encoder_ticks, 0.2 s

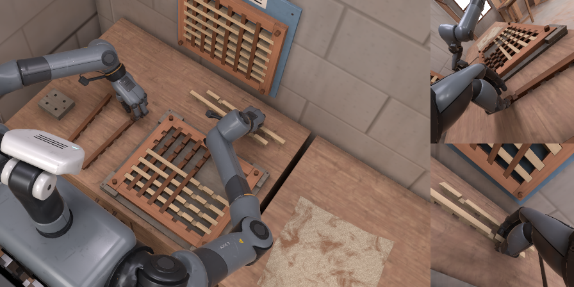R joints 51 27 -65 72 20 -58 69, 702 -57 894, 6 0 -100, 100 -3 6, 17, tips 17 30 123, 25 64 124, 6 63 124, -13 41 67. L joints 31 67 -41 97 110 -66 -71, 514 251 917, 0 -6 -100, 1 100 -6, 18, tips 17 -29 123, 25 -64 125, 6 -64 124, -13 -41 66. Torso joints 738. Base. Camera -75 -387 2264, 43 24 -87, 59 -81 7
2628,2352,1309,2868,2279,1390,2833,17,17,30,123,25,64,124,6,63,124,-13,41,67,2405,2811,1582,3154,3294,1302,1238,18,17,-29,123,25,-64,125,6,-64,124,-13,-41,66,738,0,0,2048

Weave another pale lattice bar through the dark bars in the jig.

2627,2350,1308,2863,2280,1393,2833,17,16,30,123,25,63,124,6,64,124,-13,41,67,2406,2810,1582,3152,3294,1302,1238,19,17,-29,123,25,-64,125,6,-63,124,-13,-41,66,738,0,0,2048
